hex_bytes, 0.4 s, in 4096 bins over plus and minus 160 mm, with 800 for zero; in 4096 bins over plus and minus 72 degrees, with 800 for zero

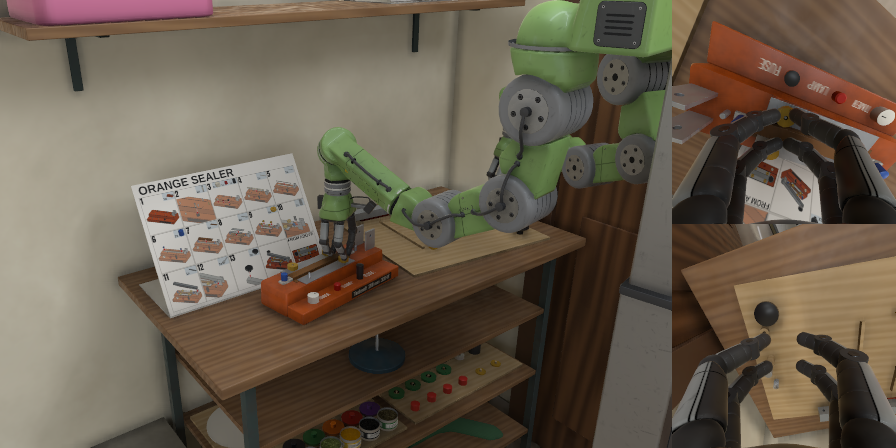R 469 581 1646, 0 100 0, -93 0 -36, 28, tips 18 -22 146, 18 22 146, -18 22 147, -18 -22 147. L 1 629 1350, 1 100 0, -41 1 -91, 8, tips 19 12 146, 18 -12 145, -18 -8 144, -18 7 144. Base. Camera 716, 0 38 92, 100 1 0

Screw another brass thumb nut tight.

800800800800800800C7180080080080080080080080080080080080083E77C7FE801800DA6EE080282A80B8007C180A8007CF80D80082A80B800800800
